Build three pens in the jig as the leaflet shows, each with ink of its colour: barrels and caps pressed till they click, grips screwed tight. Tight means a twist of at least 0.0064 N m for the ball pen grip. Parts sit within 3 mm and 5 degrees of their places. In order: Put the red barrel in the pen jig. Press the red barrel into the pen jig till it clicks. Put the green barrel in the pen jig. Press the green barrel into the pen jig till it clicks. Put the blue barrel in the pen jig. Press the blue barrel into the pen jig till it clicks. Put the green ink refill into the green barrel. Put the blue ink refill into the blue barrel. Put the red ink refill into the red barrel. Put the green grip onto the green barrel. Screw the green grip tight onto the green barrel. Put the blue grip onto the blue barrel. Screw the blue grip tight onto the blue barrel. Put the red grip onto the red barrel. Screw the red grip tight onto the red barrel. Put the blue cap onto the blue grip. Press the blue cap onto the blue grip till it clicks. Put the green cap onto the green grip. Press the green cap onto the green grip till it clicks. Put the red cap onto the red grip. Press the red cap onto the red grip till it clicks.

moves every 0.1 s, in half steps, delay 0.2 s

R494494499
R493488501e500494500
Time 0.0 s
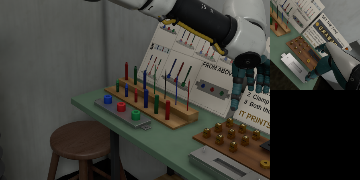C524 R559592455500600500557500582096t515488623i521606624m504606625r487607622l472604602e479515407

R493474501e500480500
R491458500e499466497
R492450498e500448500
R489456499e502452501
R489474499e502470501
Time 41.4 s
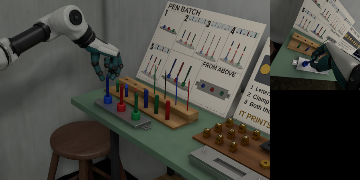C524 R479616548505600502592495540016t516531625i524561625m506565625r490542558l478541552e399581480

R489494486
R493504492t499500500r500498503l500500502
R495510496r500500502
R496514498l500500501
R497518496r500501501
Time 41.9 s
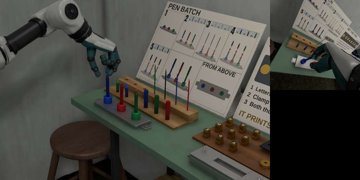C524 R477613544505600502592495540019t515530625i523564625m506564625r490540564l479539558e398582477

R495522496
R495526496r500500501
R495526497
Ri501503502
Ri501504502
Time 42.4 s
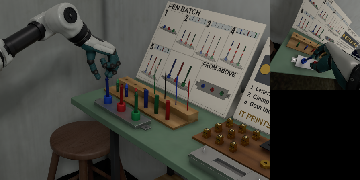C524 R477615544506600503591493540017t515530625i523561624m506564625r490540565l479539559e397582476

Ri501505502
hold
hold
R496510500i501504501
R495504502
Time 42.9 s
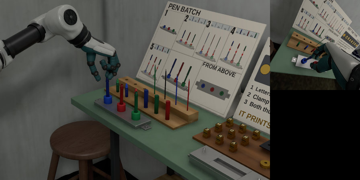C524 R477616544506600503592493540018t515530625i524562625m506564625r490540566l479539559e397582476

R496500505
R498492504i500503501
R503472504500500500500i500502501
R507450503i499501501
R518440504502500496500i499498499
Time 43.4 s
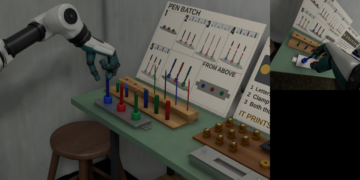C524 R477615544505600502592495540019t515530625i524565626m506564625r490540566l479539559e397582477

R525444503501500494500i500497499
R519466502
R508484502i500499500
hold
hold
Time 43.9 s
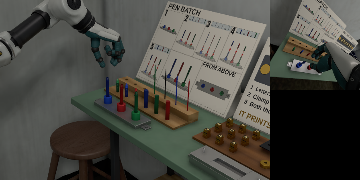C524 R481605545508600503591491540019t515530625i524564625m506564625r490540566l479539559e402580477

hold
hold
R497498501
hold
R497498501
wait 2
Rt500499500i500502500m500499500
Rt500490501i499512502m499493496
Rt500475502i497527502m499482477
Rt501468500i494535499m500480459
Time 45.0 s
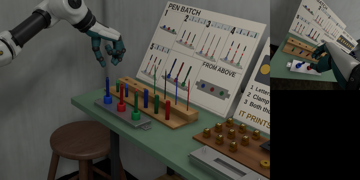C524 R481605545508600503591492540019t515530625i524565626m506563625r490540566l479539559e402580478

Rt501470498i494529497m501488458
Rt500479496i494517496m501498477
Rm500500491
Rm500501495
hold
